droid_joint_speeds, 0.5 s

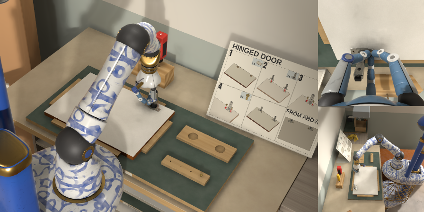R joints -1 44 22 95 -21 46 -37, 539 142 62, -1 0 -100, 36 93 0, 4, tips 0 -10 146, 9 5 146, -9 5 146. Torso joints 576. Base. Camera -597 -817 1411, 57 46 -68, 65 -76 4

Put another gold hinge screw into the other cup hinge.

[0.00, 0.01, -0.01, 0.00, 0.00, -0.01, 0.00, 1.00, 0.000, 0.000, 0.000, 0.000, 0.000, 0.000, 0.000, 0.000, 0.000, 0.000, 0.000, 0.000, 0.000]
